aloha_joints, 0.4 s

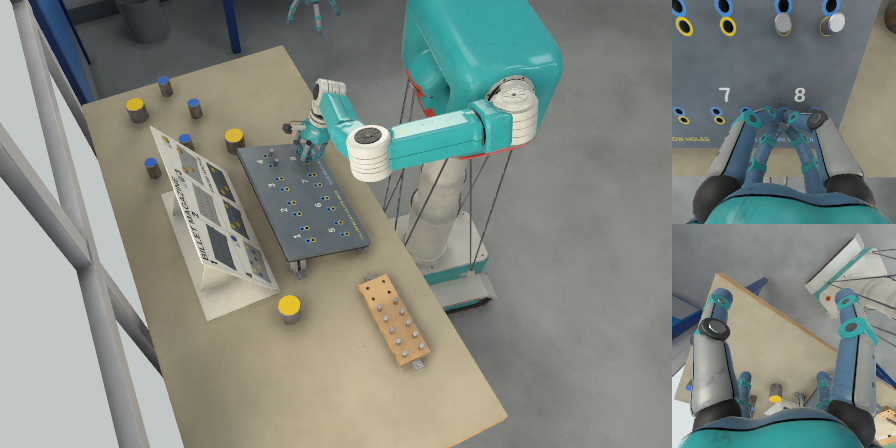R joints 57 101 -56 130 100 -81 -45, 322 -399 215, 0 0 -100, 0 100 0, 126, tips 0 -73 123, 72 0 123, 0 72 123, -72 0 123. L joints 85 19 -90 94 -116 79 62, 446 7 86, 34 7 -94, 78 -58 24, 6, tips 0 8 123, 9 0 122, 0 -11 123, -10 0 123. Torso joints 513. Base. Camera 625 998 1303, -14 -52 -84, -97 26 0
[1.481, 0.338, -1.567, 1.641, -2.030, 1.373, 1.079, 0.05, 0.000, 0.008, 0.123, 0.009, 0.000, 0.122, 0.000, -0.011, 0.123, -0.010, 0.000, 0.123, 1.002, 1.756, -0.985, 2.266, 1.742, -1.407, -0.790, 1.00, 0.000, -0.073, 0.123, 0.072, 0.000, 0.123, 0.000, 0.072, 0.123, -0.072, 0.000, 0.123, 0.513, 0.000, 0.000, 0.000]

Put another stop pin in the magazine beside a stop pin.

[1.472, 0.333, -1.573, 1.629, -2.039, 1.364, 1.076, 0.00, -0.001, -0.007, 0.113, -0.011, -0.002, 0.109, -0.002, 0.015, 0.104, 0.013, -0.002, 0.107, 1.002, 1.756, -0.985, 2.267, 1.742, -1.406, -0.790, 1.00, 0.000, -0.073, 0.123, 0.072, 0.000, 0.123, 0.000, 0.072, 0.123, -0.072, 0.000, 0.123, 0.513, 0.000, 0.000, 0.000]
